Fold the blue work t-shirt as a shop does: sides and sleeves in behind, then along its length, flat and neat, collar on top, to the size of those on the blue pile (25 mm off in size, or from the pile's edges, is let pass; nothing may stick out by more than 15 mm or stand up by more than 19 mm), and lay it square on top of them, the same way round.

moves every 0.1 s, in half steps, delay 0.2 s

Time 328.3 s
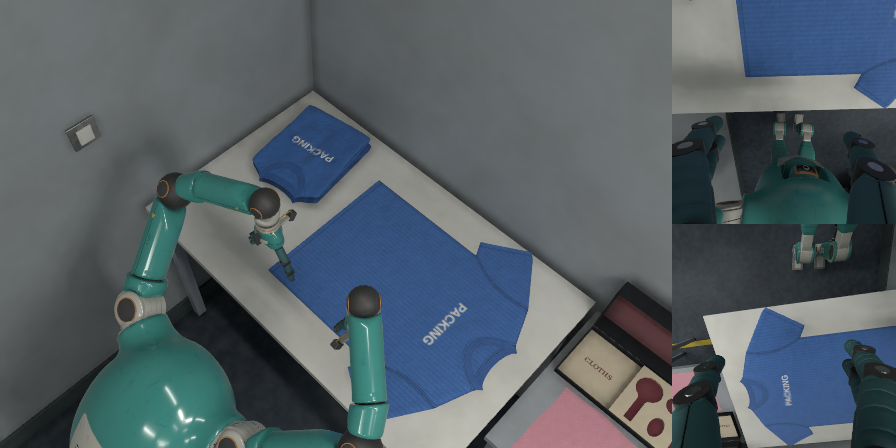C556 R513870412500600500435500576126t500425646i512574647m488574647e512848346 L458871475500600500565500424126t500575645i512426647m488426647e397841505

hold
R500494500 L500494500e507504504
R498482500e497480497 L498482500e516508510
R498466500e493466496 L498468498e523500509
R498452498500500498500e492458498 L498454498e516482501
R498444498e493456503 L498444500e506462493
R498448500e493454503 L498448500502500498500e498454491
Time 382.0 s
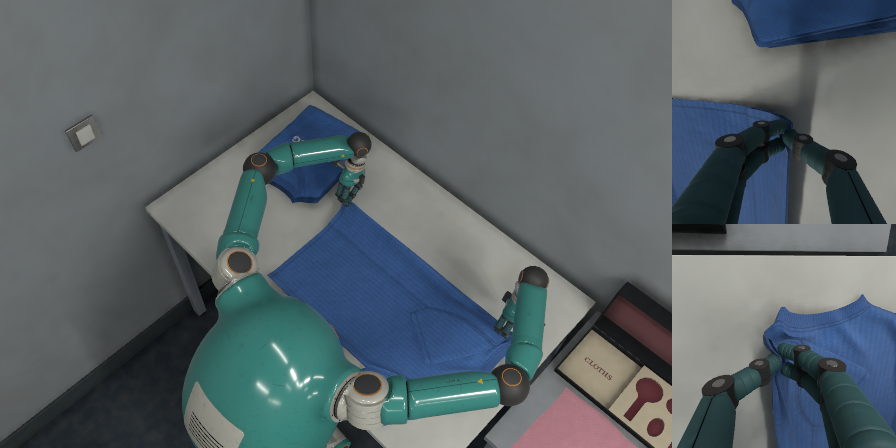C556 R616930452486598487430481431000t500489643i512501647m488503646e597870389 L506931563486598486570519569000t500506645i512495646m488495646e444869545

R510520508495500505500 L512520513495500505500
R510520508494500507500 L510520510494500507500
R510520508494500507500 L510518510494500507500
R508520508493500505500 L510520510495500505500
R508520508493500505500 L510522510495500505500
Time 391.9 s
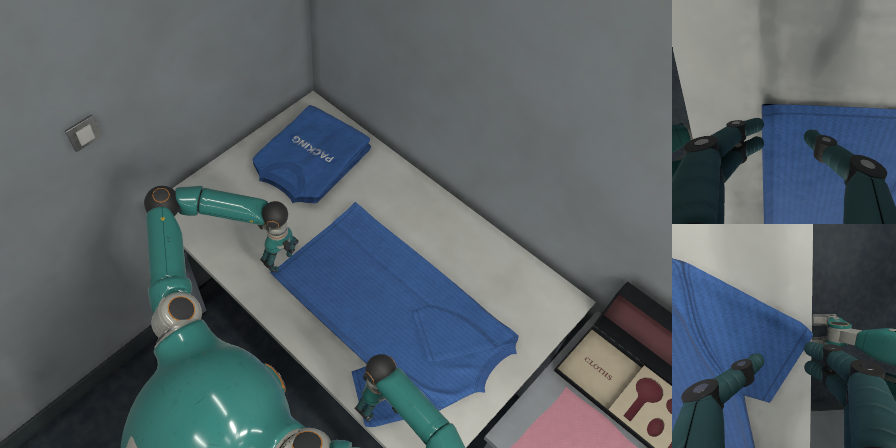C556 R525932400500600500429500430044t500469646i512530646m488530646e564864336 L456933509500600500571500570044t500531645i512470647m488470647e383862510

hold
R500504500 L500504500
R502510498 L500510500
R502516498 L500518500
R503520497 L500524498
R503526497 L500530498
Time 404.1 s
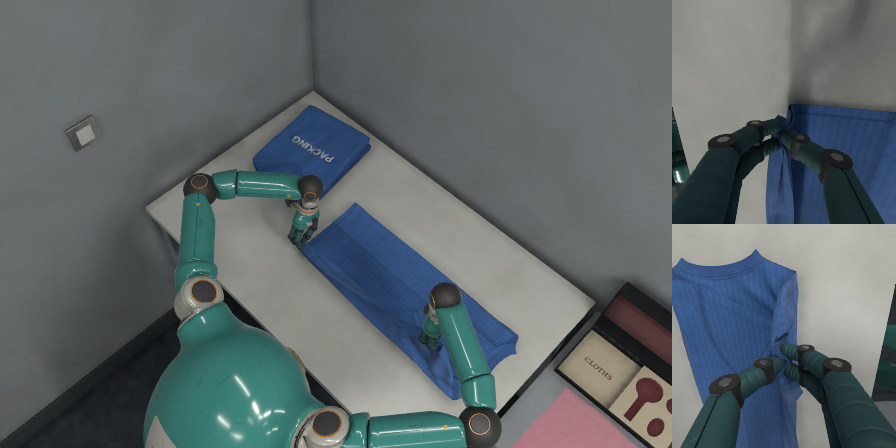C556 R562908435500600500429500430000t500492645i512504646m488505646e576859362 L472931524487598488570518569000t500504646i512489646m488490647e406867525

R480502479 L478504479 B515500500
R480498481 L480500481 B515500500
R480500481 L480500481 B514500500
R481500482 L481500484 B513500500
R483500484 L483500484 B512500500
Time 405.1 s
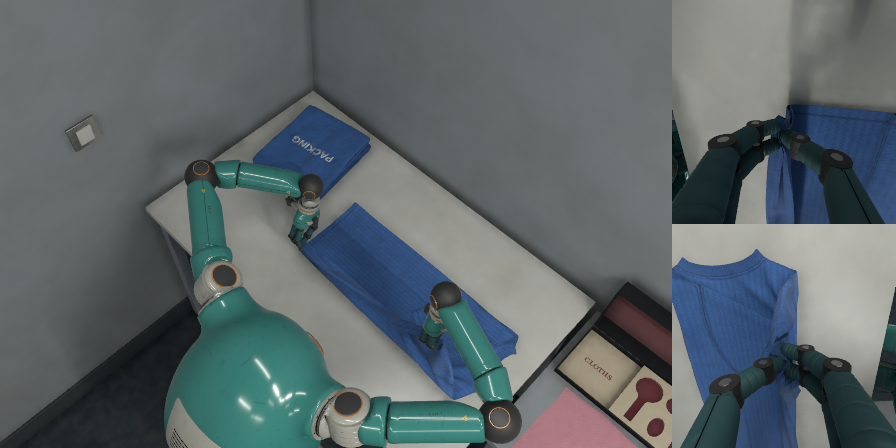C556 R563908435500600500429500430000t500492645i512504646m488505646e586857365 L472931525487598488570518569000t500504646i512489646m488490647e406863533

R495500495 L495500495 B503500500
hold
hold
hold
hold
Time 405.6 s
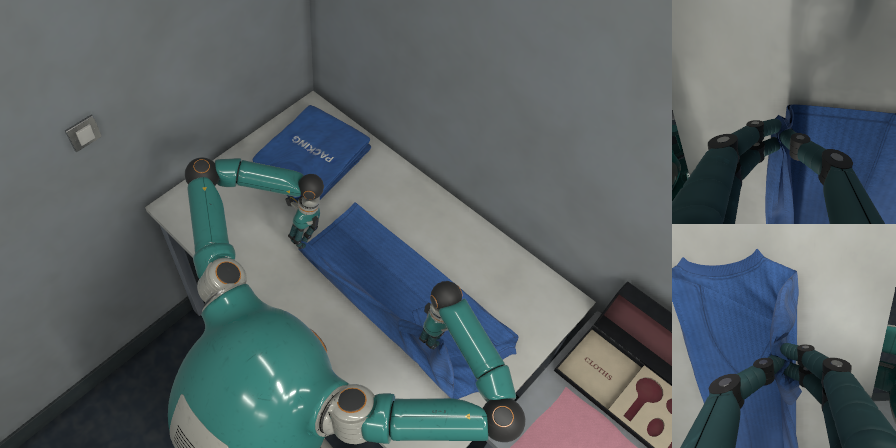C556 R563908435500600500429500430000t500492645i512504646m488505646e588857365 L472931525487598487570518569000t500504646i512489646m488490647e406862534

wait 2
R503502503500500502500
R507504508498500502500 L502500502498500502500
R512508513495500503500 L503502505495500505500
R517510516495500505500 L505502505495500505500
R519512518494500507500 L507502506495500505500
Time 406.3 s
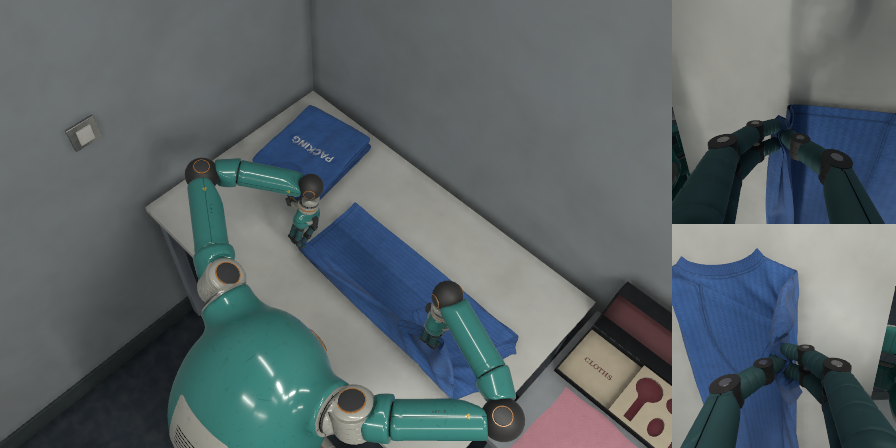C556 R563908436499600499429499429000t500492645i512504646m488505646e588857366 L472931525487598487570519569000t500504646i512489646m488490647e407862534

R520514521494500507500 L505504505494500507500
R522516523492500507500 L505504505492500508500
R522516521492500507500 L507504508492500507500
R520518521492500507500 L505506507494500507500
R518518520495502505500 L505506505494500507500
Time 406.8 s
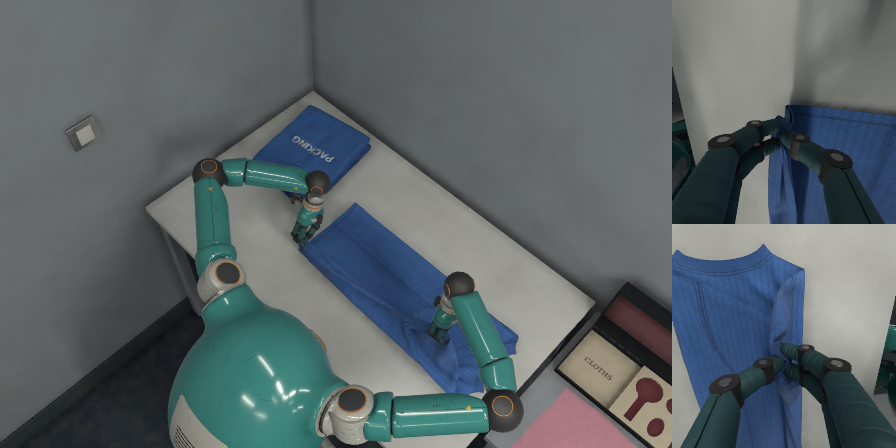C556 R569912441493599493430490430000t500493645i512504646m488505646e589861373 L473932526481596481569527567000t500504646i512489646m488490647e411864536

R519518518495502505500 L505506505492500507500
R519518518492500507500 L505506505492498507500
R519520518492500507500 L505506505492500508500
R519520518494500507500i500477487 L505506505492500508500
R517522516492500507500 L505506505494500507500
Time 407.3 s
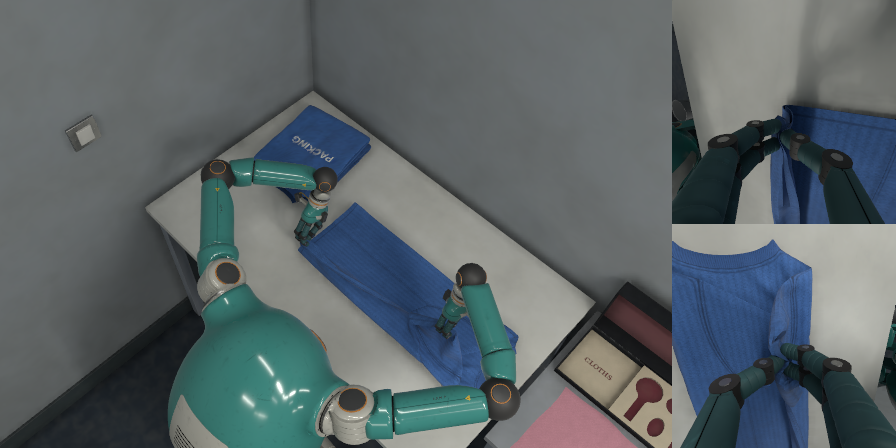C556 R574916446486598486430480431000t500493645i512504646m488505646e589865380 L475933528475593474566536565000t500504646i512489646m488490647e416867537

R515522516492500507500 L505508505494500507500
R517522518492500507500 L503508505492500508500
R517524518492500507500 L503508503492500508500
R515526516492500507500 L505510503492500507500t500470479
R515526516494500507500e493510531 L503510505492500507500
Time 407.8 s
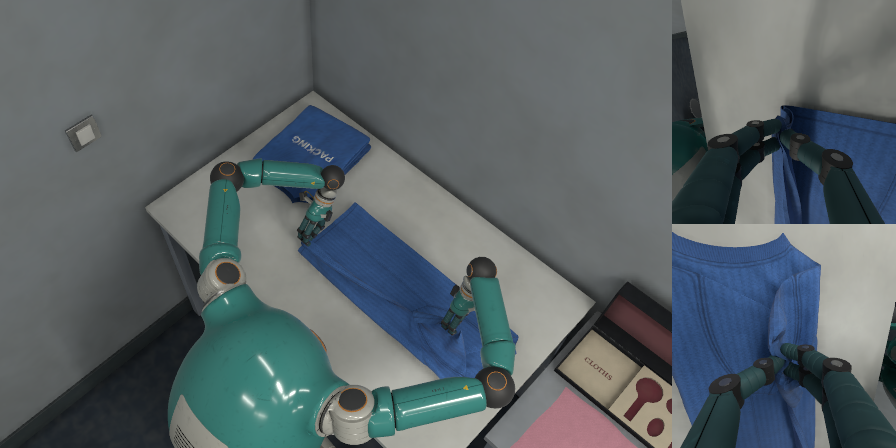C556 R578922451479596479432471433000t500493645i512504646m488505646e588869389 L476935529468589468563546562000t500504646i512489646m488490647e422870537

R513526515494500507500 L503510505494500509500
R513526515492500507500 L503510503494500509500
R514526513492500507500 L505510503492500507500
R512522511495500505500 L503508503495500505500
R507516508497500503500 L502506500497500503500
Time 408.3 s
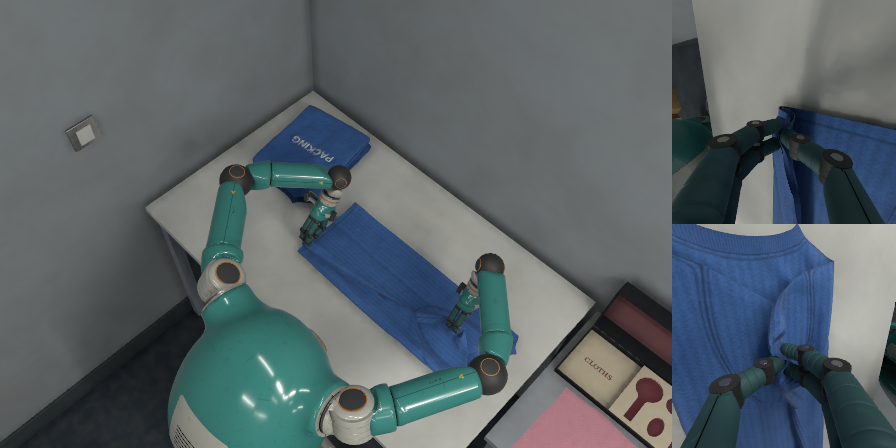C556 R582930455472592473434461435000t500493645i512504646m488505646e586873398 L477937530461584462560554559000t500504646i512489646m488490647e428874538

R503510505497500503500 L500504502497500503500
R502506502
hold
hold
hold
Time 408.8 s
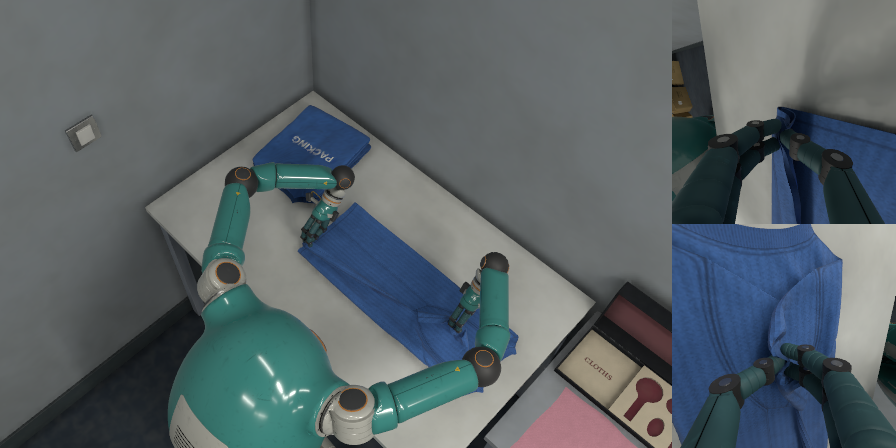C556 R584933457469590469436456437000t500493645i512504646m488505646e584876403 L477939530458581459557559557000t500504646i512489646m488490647e431875537

R502502500498500500500 L502502500
R503504503498500502500
R503506503497500503500
R503506503495500505500 L500502500
R505510503495500505500 L502504500
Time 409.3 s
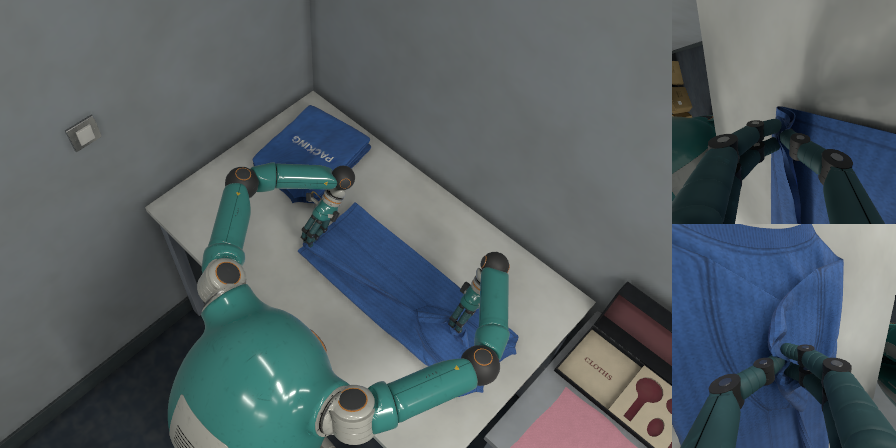C556 R584934458468589468436455437000t500493645i512504646m488505646e584876404 L477939530458581459558559557000t500504646i512489646m488490647e432876537

R505512505495500505500 L502504502
R507512506493500505500 L502504502
R505510505492500507500 L502504500
R505508505495500505500 L502504500
R503508505497500503500
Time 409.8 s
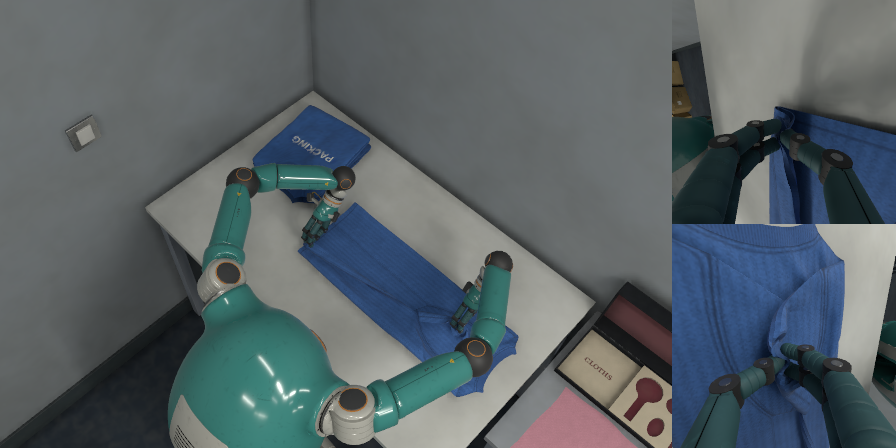C556 R586937459463586463439448440000t500493645i512504646m488505646e581879410 L478940531458581459558559557000t500504646i512489646m488490647e432876537

R503506503497500503500 L500502502
R502506502
hold
R500500500
hold
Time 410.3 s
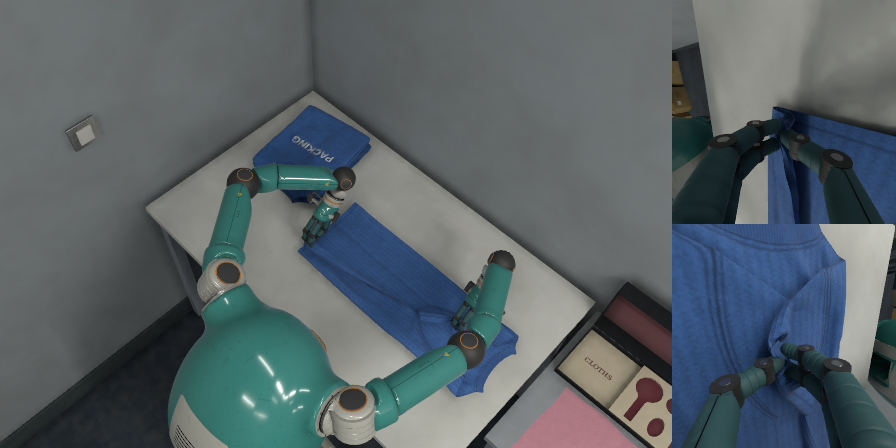C556 R586939459460583461441444442000t500493645i512504646m488505646e577881415 L478941531458581459557559557000t500504646i512489646m488490647e432877537

hold
Rt500528482m500478488 Li500522488
Rt500518489i500487492m500487493 Lt500481487i500514493m500516492
Rt500499497i500504498m500504498 Lt500502497i500500498m500500498
Rt500485500i500517500m500516500 Lt500518500i500489501m500489500
Rt500482502i500519501m500518501 Lt500520500i500487501m500486500
Rt500484503i500517502m500516502 Lt500519501i500487501
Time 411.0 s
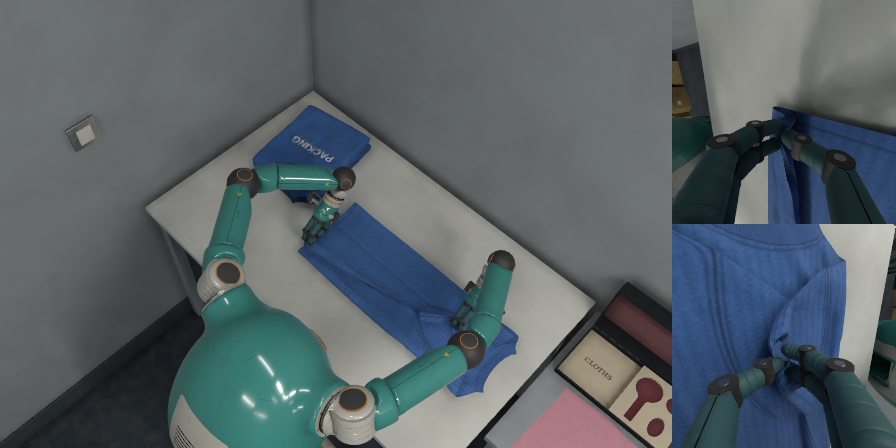C556 R586939459461583461441445442000t500492643i512506645m488507645e577881415 L478941531458581459558559557000t500506644i512489645m488489646e432877537

Rt500493501i500507501m500507501 Lt500508500i500494500m500494500
Rt500499500 Lt500501500i500499500m500499500
hold
Ri500499500
Rm500499500
hold
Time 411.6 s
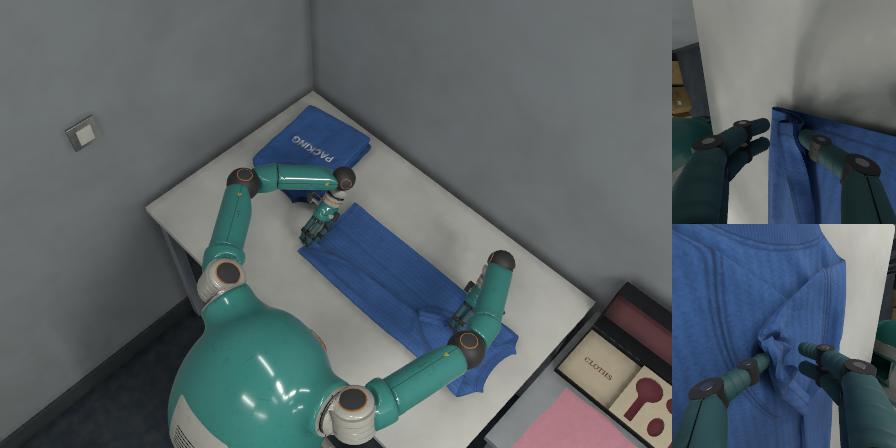C556 R586939459461583461441445442030t500476646i512523647m488523647e577881415 L478941531458581459557559557030t500524645i512477647m488477646e432877537

hold
R498500500502500498500t500492500i500509500m500509500 L500500498503500497500t500509500i500491500m500491500
R495498497505500495500t500490500i500510500m500510500 L499498496506500493500t500510500i500490500m500490500
R491494494510500490500 L495496493511500488500
R487494493513500486500 L495496493516500485500
R485494493516500483500 L495498493518500481500
R485496493518500481500e525478442 L496498491519500480500
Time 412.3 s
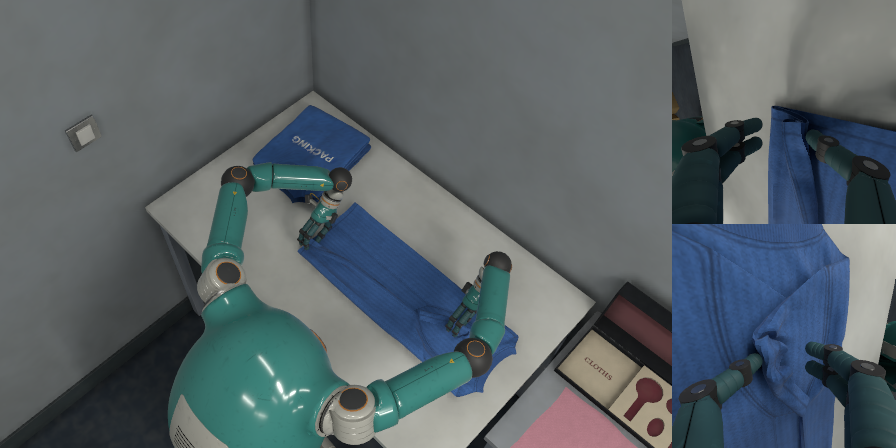C556 R585938459466587466438451439048t500467646i512532647m488532647e580880410 L478940530464586464561551560049t500533645i512468647m488468646e429875538

R485494493520500482500 L494498490521500480500
R485496495520500482500 L496498491521500480500
R487498495520500482500 L497498493521500478500
R489498495518500481500 L499498494521500478500
R489500495518500481500 L499502494519500480500
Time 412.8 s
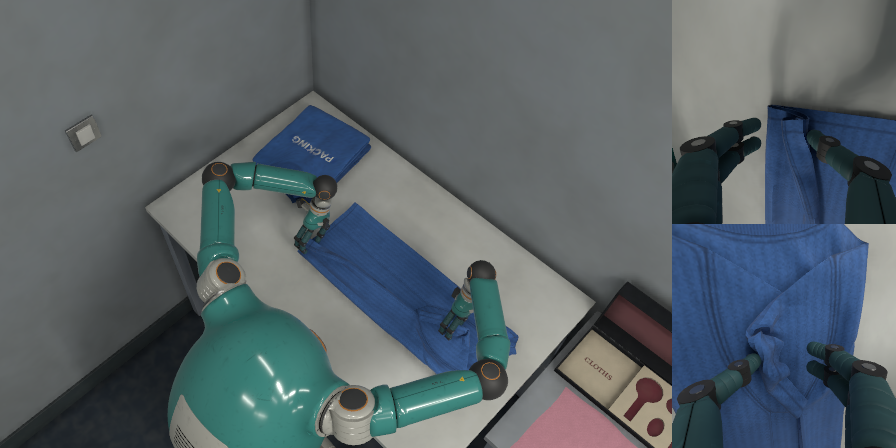C556 R581937457482597482431475432050t500466646i512533647m488533647e587875395 L477940528481597482569526568050t500534645i512467647m488467646e416870537

R490504498521500480500 L499504496519500478500
R490506498521500480500 L501504496521500478500
R490508498521500480500 L501506496521500480500
R492508498521500478500 L500508498521498480500
R494508499521500480500 L500508498521498478500
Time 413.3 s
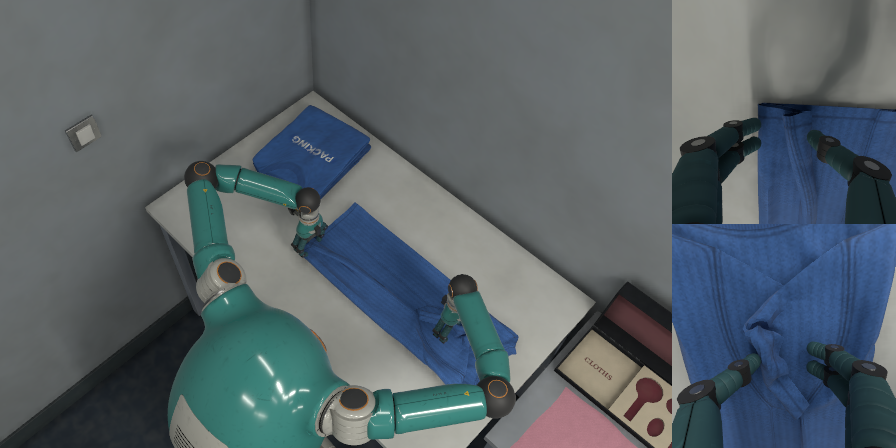C556 R579938457502600501429502430050t500466646i512533647m488533647e589873383 L477941527502600502572497570050t500534645i512467647m488467646e405866534

R494506499518500483500 L500506498516500481500
R498504500513500486500 L500502500513500486500
R503502505 L503502503
R508502510e501494506 L507502506502500498500
R515502516 L510502508e507498504
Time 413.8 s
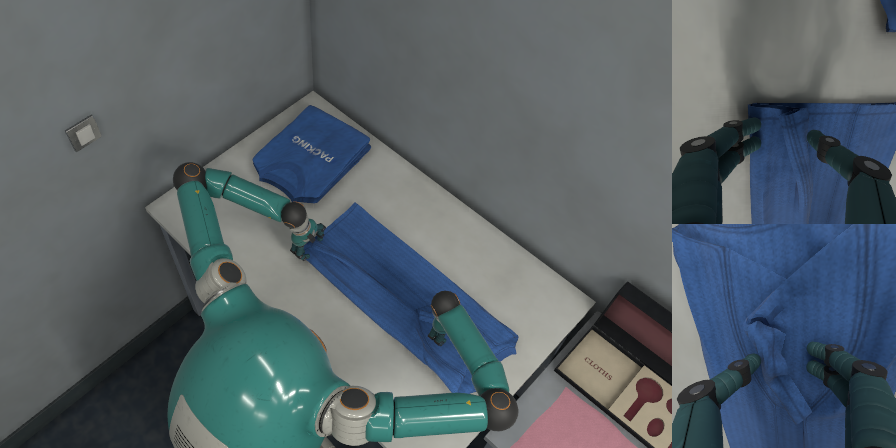C556 R578939457518597517431525432050t500466646i512533647m488533647e590874376 L478942527518597518569474568050t500534645i512467647m488467646e398864532

R518500520 L512500513e509498504
R520500521 L513498515e509500504
R520502523 L514502513e511504505
R523498526502500498500 L517498514
R524500524 L517500514
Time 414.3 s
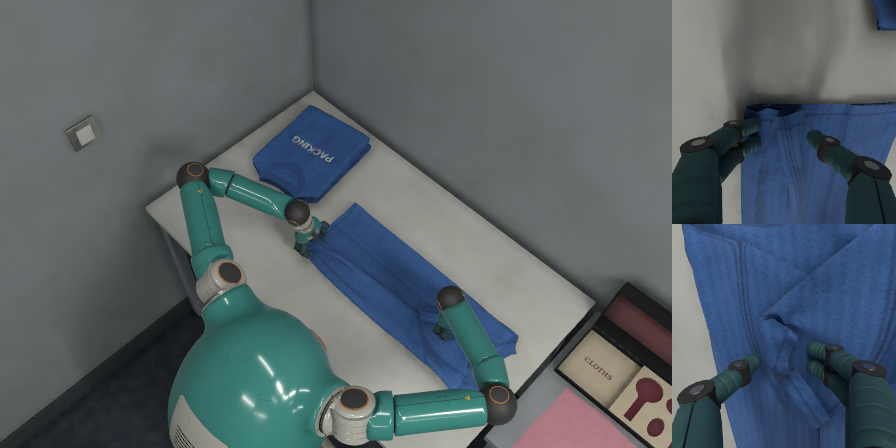C556 R583940462518597517431524432050t500466646i512533647m488533647e590873380 L481942530518597518569474568050t500534645i512467647m488467646e400865533

R524500522 L515500516
R522500521 L515500516
R520502521 L515502516
R520502521 L514502513
R520500521 L514500513
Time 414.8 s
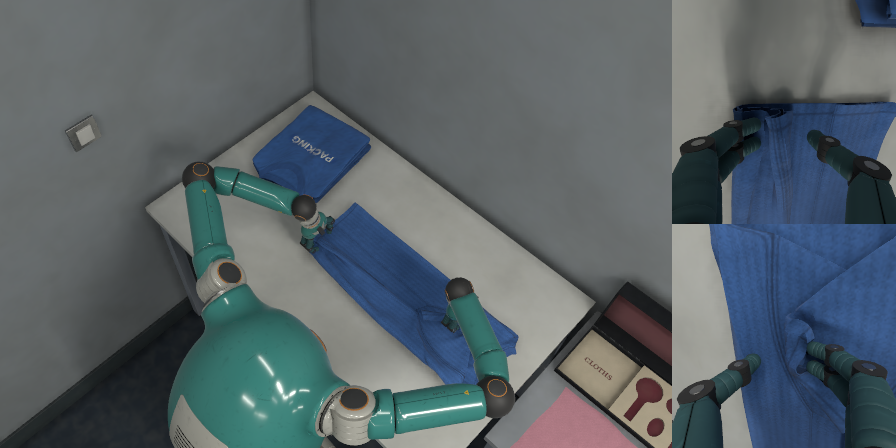C556 R588940468518597518431525432050t500466646i512533647m488533647e589874384 L485942534518597518569474568050t500534645i512467647m488467646e404866534

R520500521 L515500514
R522500519 L515500516
R522502519 L515500516
R520502519 L515500516
R519500518 L515502516
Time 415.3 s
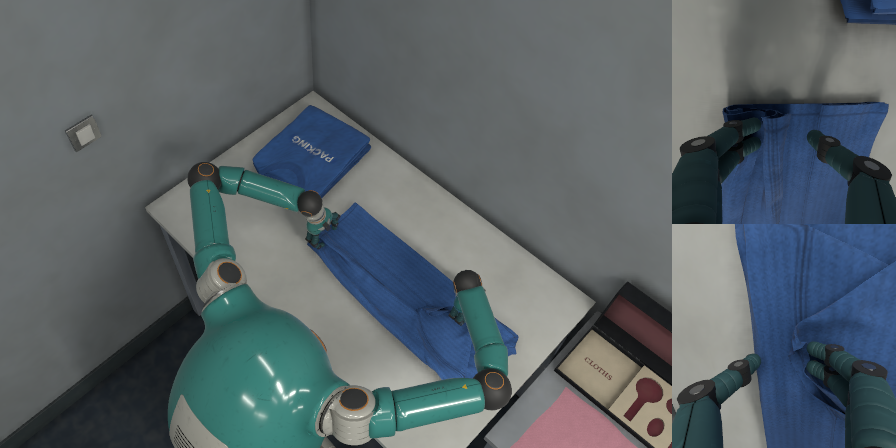C556 R595940474518597518431525432050t500466646i512533647m488533647e588875389 L490942538518597518569474568050t500534645i512467647m488467646e407868535

R517500518 L514500513
R517500516 L514500513
R514500513 L514500513
R512498513 L512498511m500500501
R510492510 L510492510
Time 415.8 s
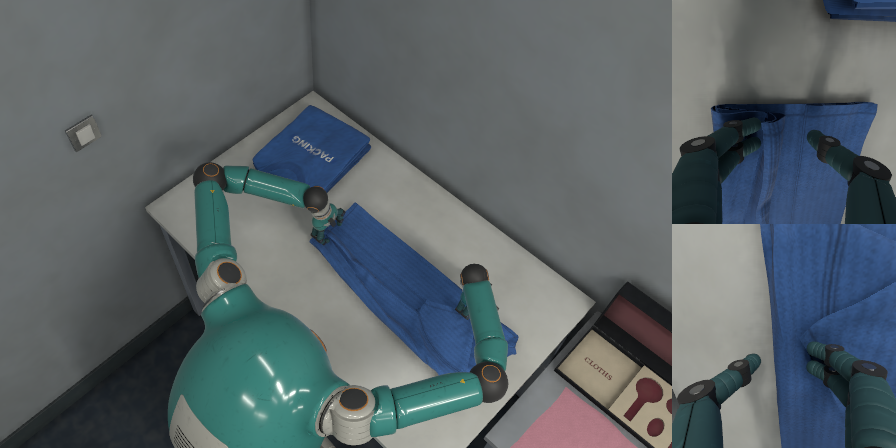C556 R600940479518597518431525432050t500466646i512533647m488533647e587877394 L493943542518597518569474568050t500534645i512467647m488467646e410869536

R508486508 L510486510
R508480508 L510480508m500501500
R507476508 L508476508
R505474505 L507474508
R503476505 L507476506
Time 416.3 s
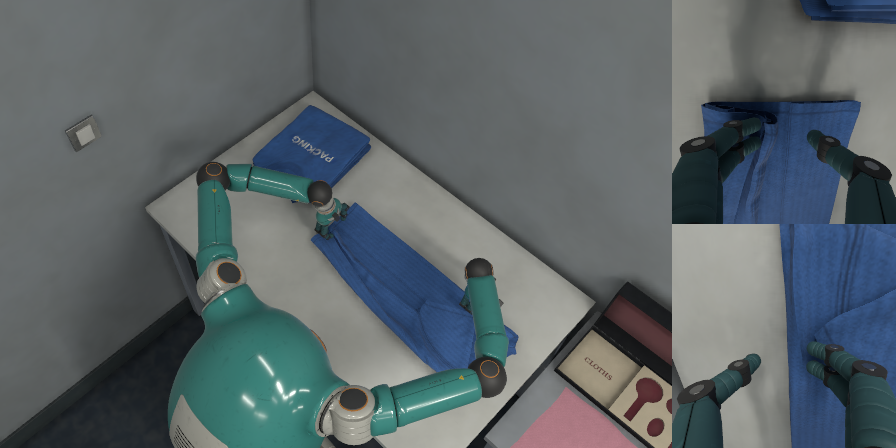C556 R602937481518597518431525432050t500466646i512533647m488533647e586876396 L496939545518597518569474568050t500534645i512467647m488467647e413869536

R503482503 L505482505
R502488500 L503488503
R502494500
L500498500
hold
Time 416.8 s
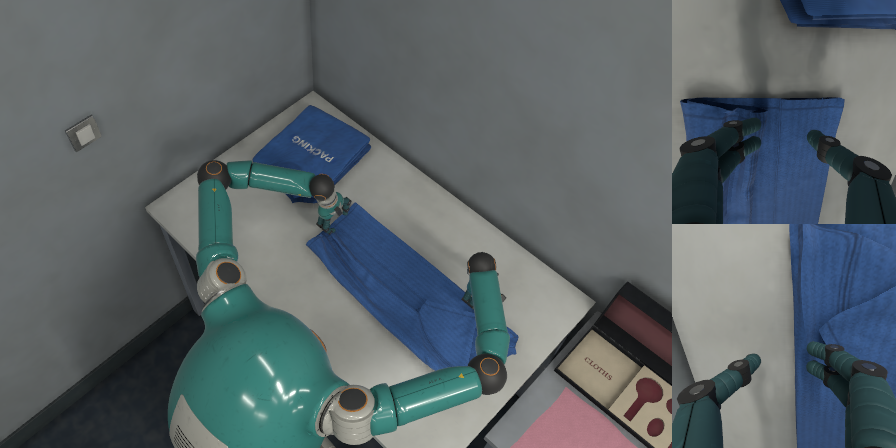C556 R603932482518597518431525432050t500466646i512533647m488533647e586873397 L498934546518597518569474568050t500534645i512467647m488467647e414867536

hold
R498492500498500500500 L495492503498500502500
R497484497498500502500 L490482506
R493474496497500503500 L484472509495502503500
R491466494495500503500 L478466507492502507500
R489460494495500505500e497474503 L475458511492500507500e488474497
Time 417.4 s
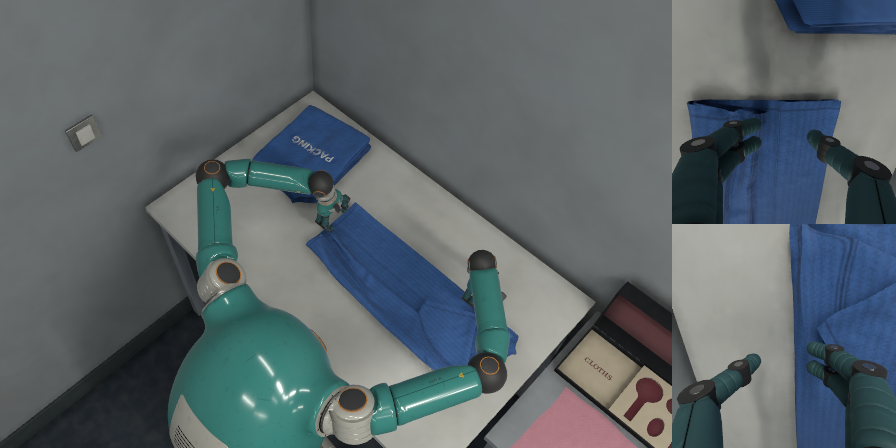C556 R602929482517597517431524432050t500466646i512533647m488533647e586872397 L496931547517597517569476568050t500534645i512467647m488467647e413866536

R485456493495500505500 L475452513492500508500
R483454492495500505500 L475454511492500508500
R481456494494500507500 L476458509492500508500
R479456491492500507500 L478460506492500508500
R477458491493500505500 L481464504492500507500
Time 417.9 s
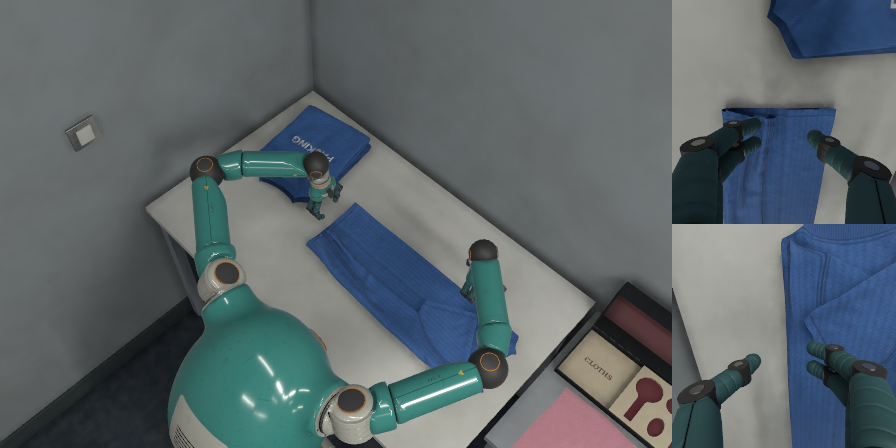C556 R598917480513598512430518431050t500466646i512533647m488533647e586866398 L489920550510599510571486569050t500534645i512467647m488467647e410861535

R477460491495500505500 L483468502495500505500
R475458493497500505500 L485468501497500503500
R473458492497500503500 L486468499497500503500
R471460492495500503500 L486470499497500503500
R469460491495500505500 L486472499497500503500
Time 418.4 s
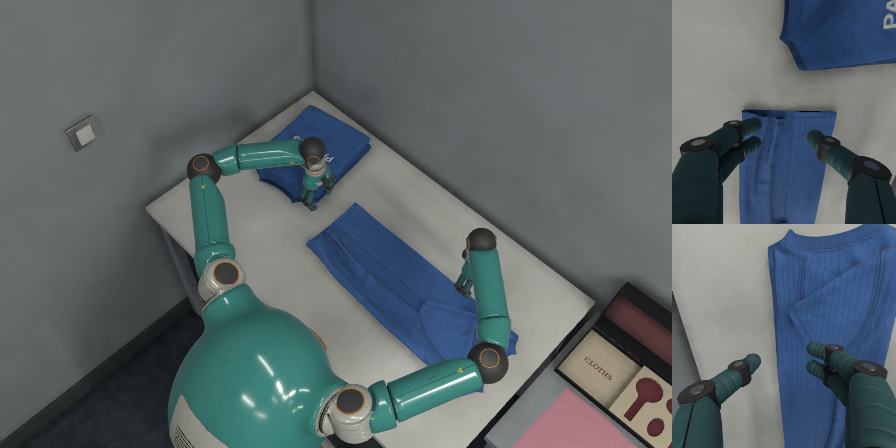C556 R592906477508599508429511430050t500466646i512533647m488533647e585861399 L484910550506600505571493570050t500534645i512467647m488467647e408858534

R467462493495500505500e494474501 L485474501
R465462492495500503500 L488474499498500502500
R463460490495500503500 L488476497497500503500
R461462490497500505500 L489478495497500503500
R461464491497500505500 L491480496498500502500
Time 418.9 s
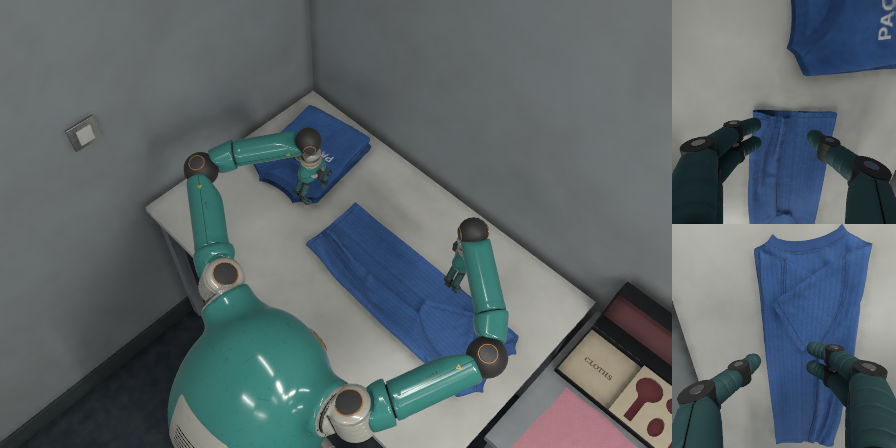C556 R582895475505600503429506430050t500466646i512533647m488533647e583855400 L480902550503600502571496570050t500534645i512467647m488467647e407855533

R463468492495500505500e493474505 L491484496498500502500
R466472495e489466502 L493488496497500503500e498496498
R475480494498500502500e492476500 L496492499e502498500
R485488495e496490501 L498496498e502498500
R492490500500500502500 L500496498
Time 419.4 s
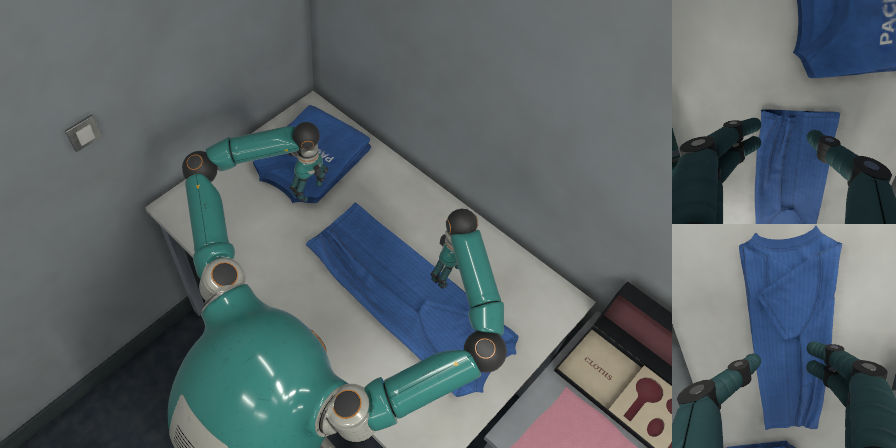C556 R572886472501600500429501430050t500466646i512533647m488533647e581848401 L478898549500600500571500570050t500534645i512467647m488467647e406853533

hold
hold
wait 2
B500503498
B500508493
B501513488
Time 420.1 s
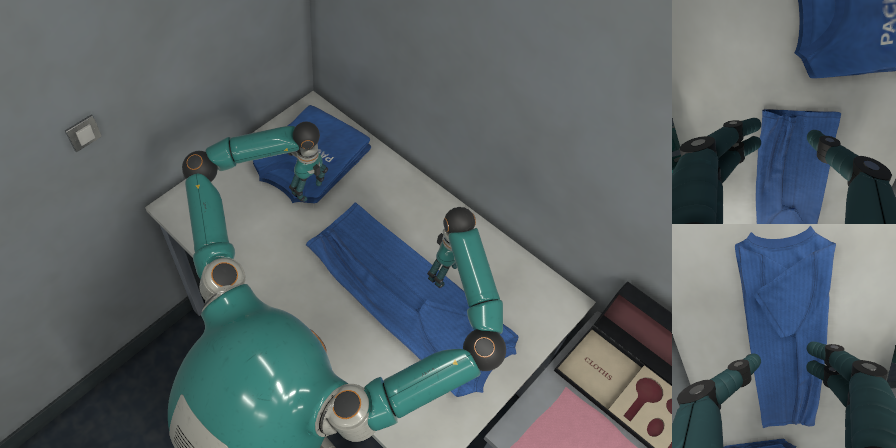C556 R571885472500600500429500430050t500466646i512533647m488533647e581847401 L478897549500600500571500570050t500534645i512467647m488467647e407853533

B501518484
B502523481
B502527477
B502530474
L500500502 B503533472
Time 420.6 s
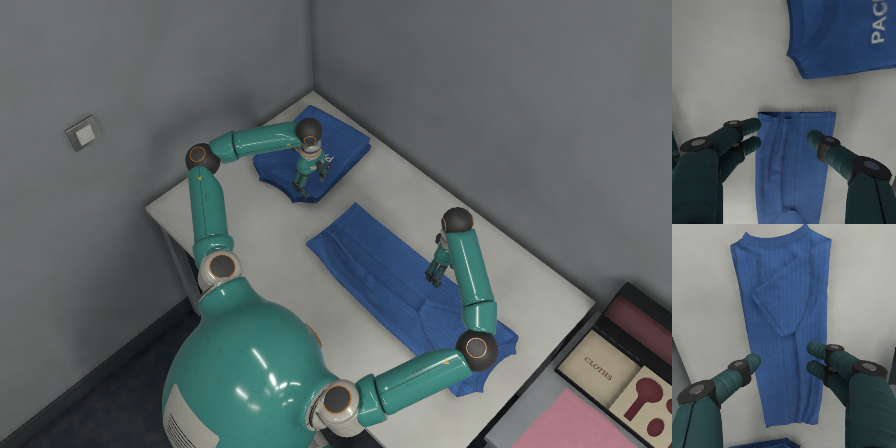C556 R569885472500600500426500433050t500466646i512533647m488533647e575847401 L480897553500600500575500566050t500534645i512467647m488467647e408853541

B503534470
B503535469
B503536469
B503535470
B503533471
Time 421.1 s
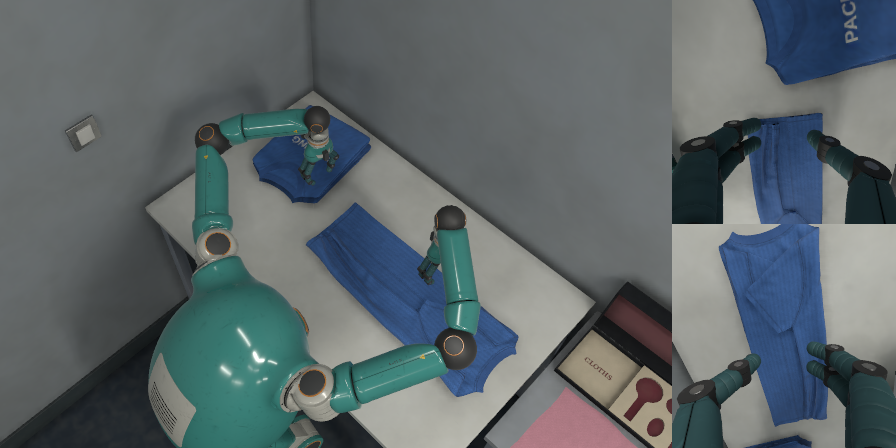C556 R565885473500600500419500442050t500466646i512533647m488533647e563847402 L485897564500600500582500558050t500534645i512467647m488467647e412853559

R500500498 B502531473
B502528475
B502524478
B501520483
B501515487
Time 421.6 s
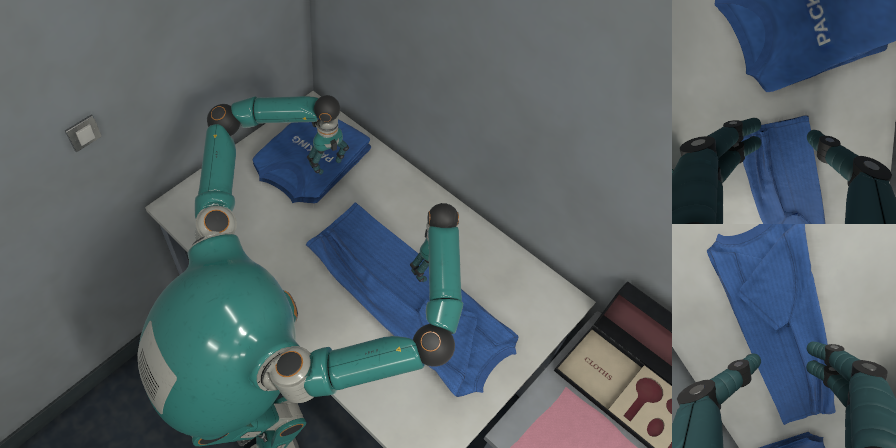C556 R561885475500600500413500451050t500466646i512533647m488533647e552847404 L492897574500600500587500549050t500534645i512467647m488467647e419853577

B501510491
B500505496
hold
hold
hold
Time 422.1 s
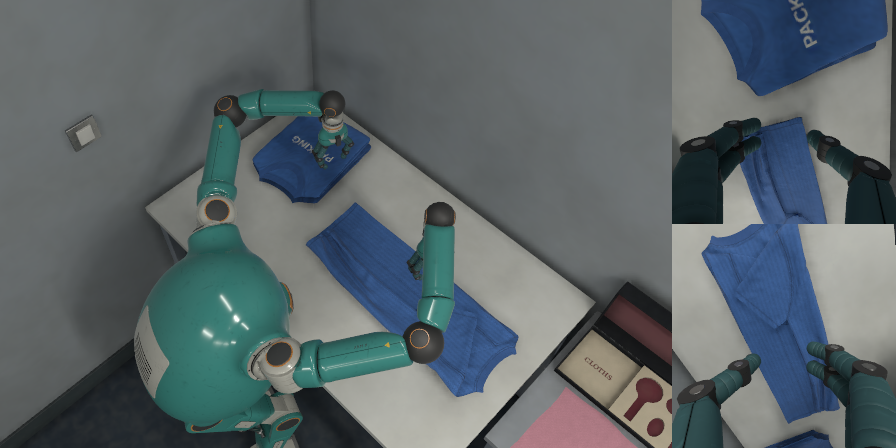C556 R559885476500600499411500455050t500466646i512533647m488533647e547847405 L495897577500600499590500545050t500534645i512467647m488467647e422853584

hold
hold
hold
hold
R493502505500504500500t500494500i500506500m500506500 L502504498500504500500i500501500m500501499
R483506511500506500500t500486500i500514500m500514500 L505508497500510500500t500494499i500505499m500505499
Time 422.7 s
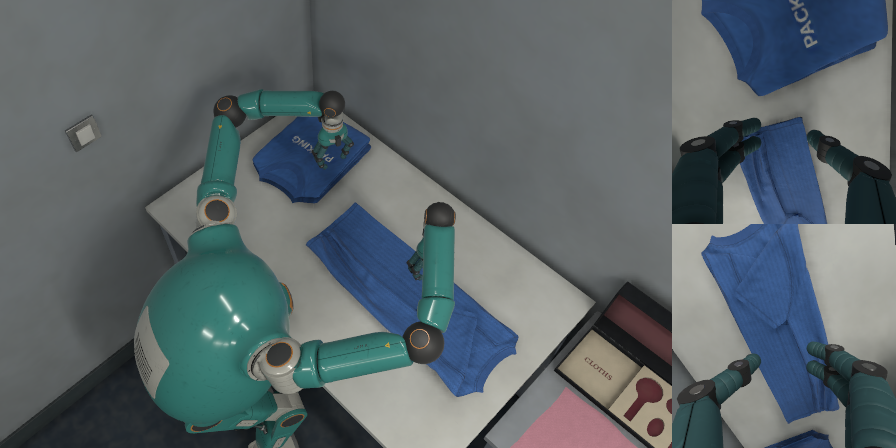C556 R559885475500600500411500455050t500466646i512533647m488533647e547847405 L494897577500600500589500545050t500534645i512467647m488467647e422853584

R473508519500510500500t500479500i500522500m500522500 L508514493500516500500t500498500i500502500m500502500
R466510523500514500500t500477500i500526500m500526500 L510516492500520500500t500493499i500505499m500506499
R461514530500518500500t500473500i500522500m500527500 L514520491500524500500t500501501i500499501m500499501
R454516533500520500500t500479500i500517500m500520500 L515522489500528500500
R452516534500522500500t500488499i500513499m500511499 L515524489500528500500
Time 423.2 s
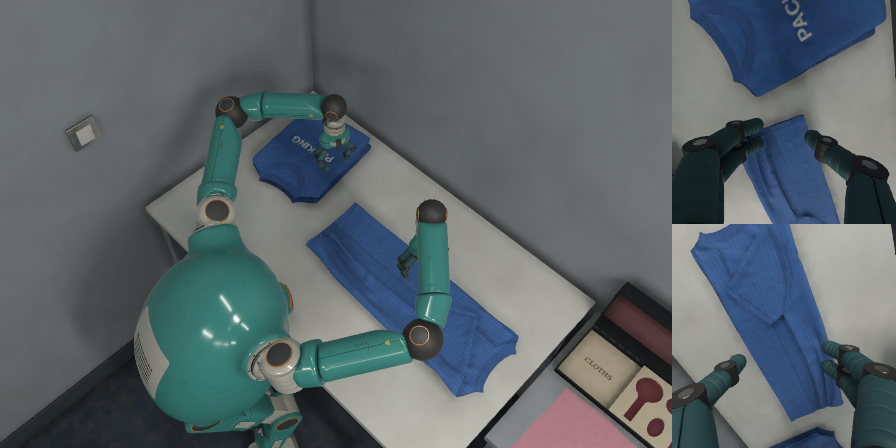C556 R554886479500600499408500462091t500446646i512554647m488554647e547847407 L496900576500600500594500534043t500530645i512470646m488471646e423854584

R452516534500522500500t500496499e494494529 L517524489500528500500i500499500m500499500
R452516534502520500500 L514524491500528500500
R452516534502520500500 L515524489500530498500
R452516534500520500500 L515524489500530498500
R454514535500520500500 L515524489500528500500
